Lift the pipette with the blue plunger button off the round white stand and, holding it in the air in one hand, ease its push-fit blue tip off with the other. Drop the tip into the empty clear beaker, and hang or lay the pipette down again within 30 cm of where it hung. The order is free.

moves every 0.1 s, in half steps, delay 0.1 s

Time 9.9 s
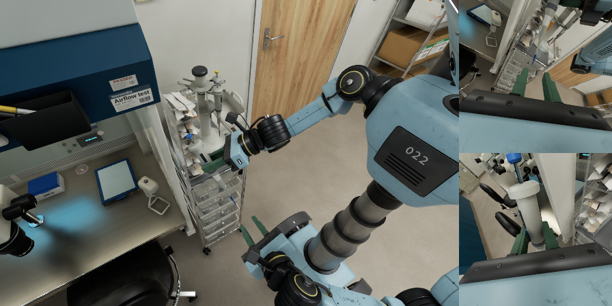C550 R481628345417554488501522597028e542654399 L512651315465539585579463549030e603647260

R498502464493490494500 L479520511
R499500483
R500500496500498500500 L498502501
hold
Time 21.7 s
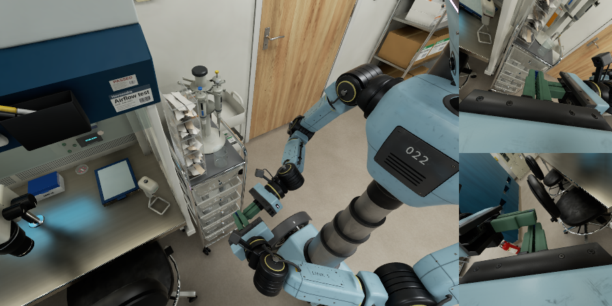C550 R508671324424533444460543580002e576665424 L506666329468540586580463547005e598647272

hold
L500500500500500500521
hold
hold
hold
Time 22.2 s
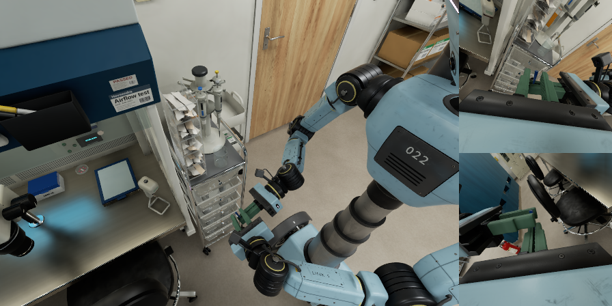C550 R508671324424533444460543580002e576665424 L507666329468540586580463547026e598647272

R498502505 L500496496500500500504
R492502517502502499500 L503486486
R481504537507504497500 L504472470500500500507
R470506556511508495500e485480535 L506458454
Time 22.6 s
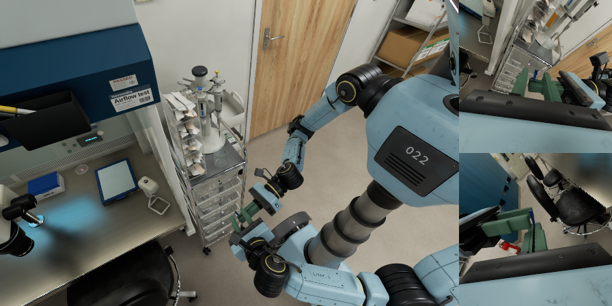C550 R507672325424533445460543581002e576664425 L507665327468540586580463547030e598647271

R461508577515510494500e481472547 L507456451500500500503
R455510593518512492500e477460558 L507466465
R455510604519514489500e475450563 L505482481
R461508606519514489500e479444563 L501492493
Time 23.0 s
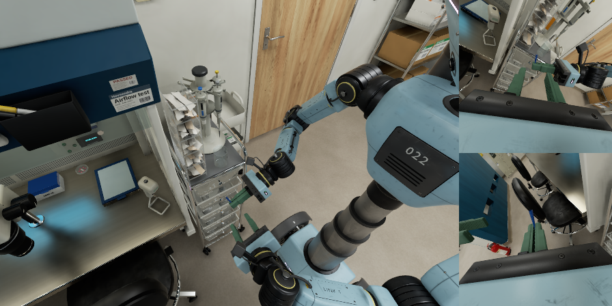C550 R499673341422542454468536588002e572658435 L508657318468540586580463547040e599646265

R466508608520514491500e484442564
R470508608520514491500e487436560
R476508611520514491500e490432559
R481506613522514491500e494426557
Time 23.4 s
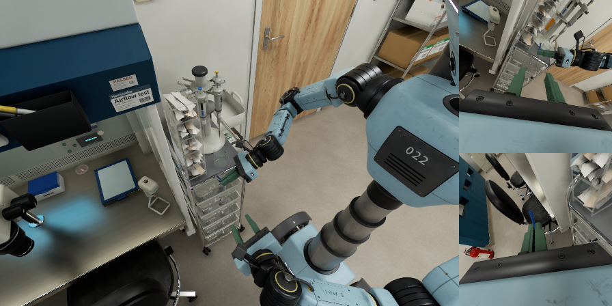C550 R491675365421554469479524595002e568645449 L508656317468540586580463547040e600646264

R489504616522514491500e500422555
R493502616520514491500e506420550
R498502607518514492500e512430543
R502500597518512492500e519444533
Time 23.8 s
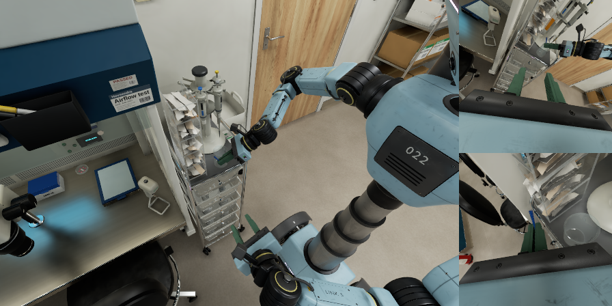C550 R488676390423562486490511599002e568627461 L508656317468540586580463547040e600645264

R505500578515510494500
R503500553509508496500
R502502530
R501502513502502499500
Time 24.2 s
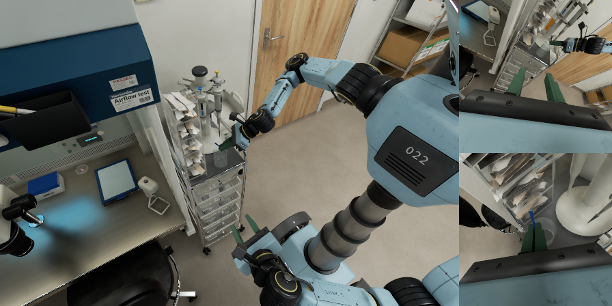C550 R489676406426567497497501600002e572619466 L508656317468540586580463547040e600646264

hold
hold
hold
R500508500
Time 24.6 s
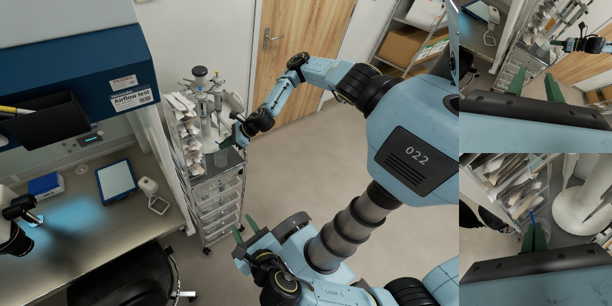C550 R489676408426567499498500600002e573619467 L508656317468540586580463547040e600646264

R502518499
R503522501
R503520501500500500516
R502514499
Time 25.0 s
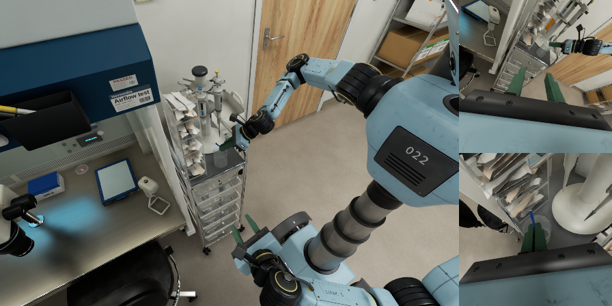C550 R490679408426567499498500600003e573620466 L508656317468540586580463547040e600646264

hold
hold
hold
hold
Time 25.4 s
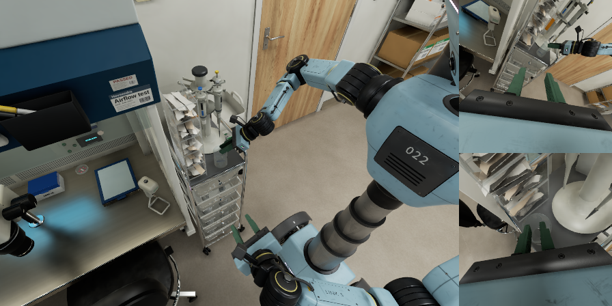C550 R490681408426567499498500600018e573621466 L508656317468540586580463547040e600646264

R500488500
R500476500500500500506
R502466495
R504460485500500500514
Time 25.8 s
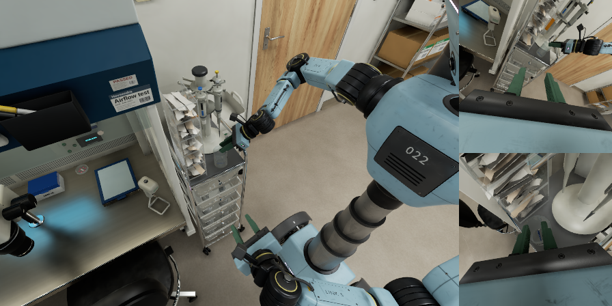C550 R490677408426567499498500600024e573619466 L508656317468540586580463547040e600646264

R507464466
R512470447500500500517
R513472434
R514474435500500500508
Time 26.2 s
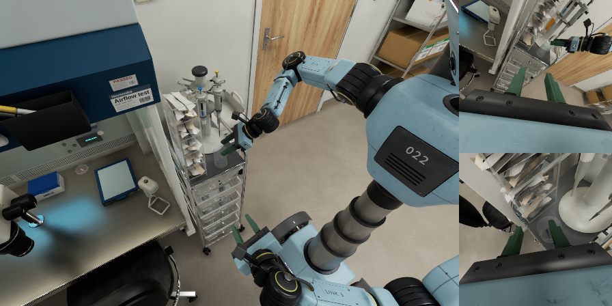C550 R492670399426567499498500600054e568617465 L508656317468540586580463547040e600646264

R512482451
R508488468
R504494485
hold
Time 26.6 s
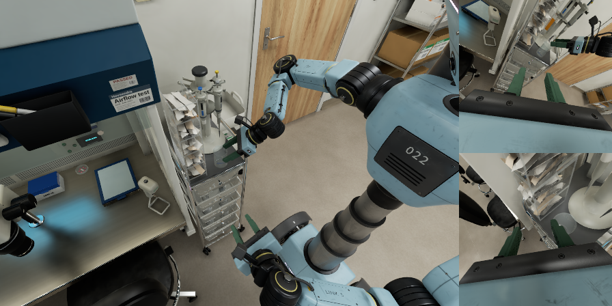C550 R494666390426567499499500600060e559619461 L508656317468540586580463547040e600646264

hold
hold
R499500498
hold
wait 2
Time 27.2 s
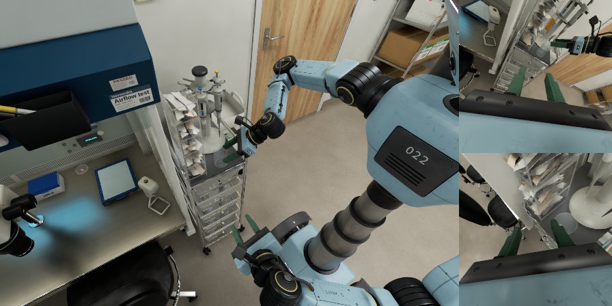C550 R494666389426567499498500600060e558619460 L508656317468540586580463547040e600646264

hold
hold
hold
hold
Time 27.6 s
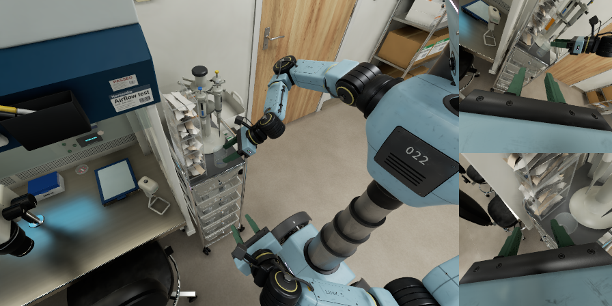C550 R494666389426567499498500600060e558619460 L508656317468540586580463547040e600646264

hold
hold
hold
hold
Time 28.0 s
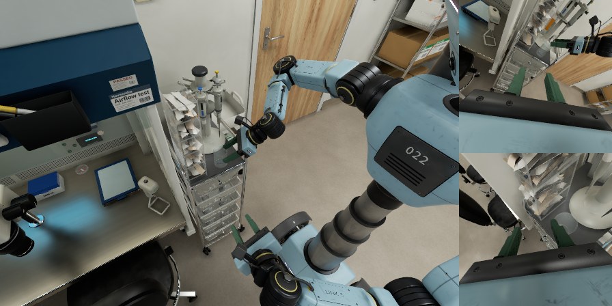C550 R494666389426567499498500600060e558619460 L508656317468540586580463547040e600646264

done
